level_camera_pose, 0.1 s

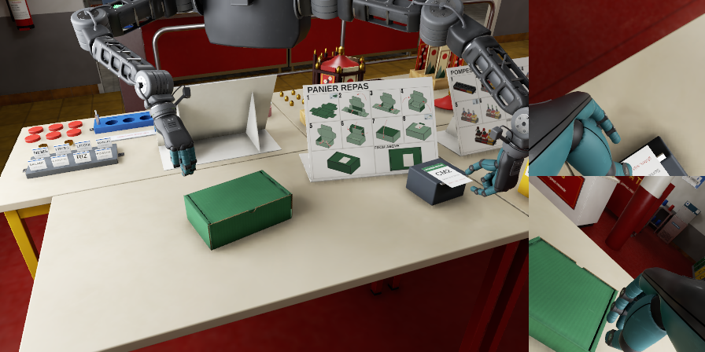R -215 509 898, 0 100 1, 52 1 -85, 8, tips 15 35 124, 23 59 125, 6 58 125, -10 40 66. L 528 568 903, -34 59 74, -23 -81 54, 17, tips 15 -24 125, 15 -69 125, 6 -43 75, -10 -40 66. Base. Camera 1474, -1 51 86, 100 3 0
R446627474500600501552501415008t500500500i500500500m500500500r500500500 L632642476466559574477419554017t500500500i500500500m500500500r500500500 B500500500

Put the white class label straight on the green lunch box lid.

R446627474500600500552500415008m499500500r500500499 L632648476465553577479415549017t500499499m499500500
